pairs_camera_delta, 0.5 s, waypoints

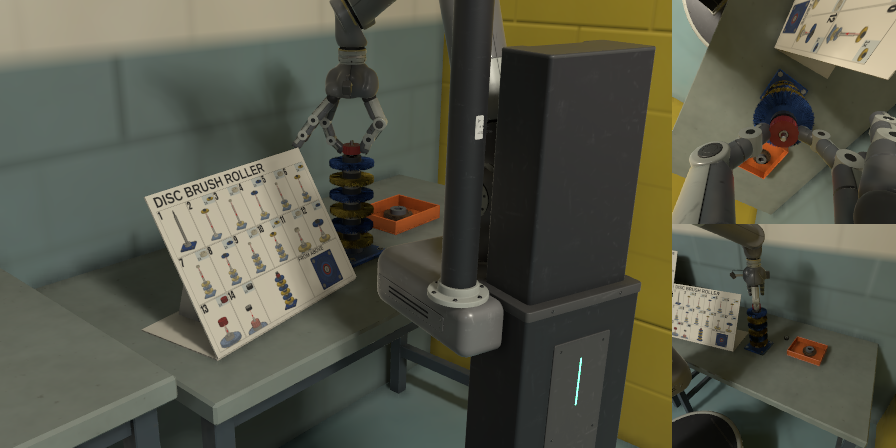R 34 -175 1657, 0 94 34, -98 -6 18, 30, tips 0 -28 175, 30 114 166, 0 25 177, -30 114 166. Base. Camera 651, 0 -94 -34

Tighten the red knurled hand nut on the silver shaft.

position x=+0 y=-1 z=+1 rotation rx=+0.1 ry=+46.9 rz=+16.7 grip=-15 thumb thumb_x=+0 thumb_y=+31 thumb_z=-13 index index_x=+0 index_y=-14 index_z=+8 middle middle_x=+0 middle_y=-43 middle_z=-23 ring ring_x=+0 ring_y=-14 ring_z=+9 | base forward=+0 left=+0 turn_left=+0.0
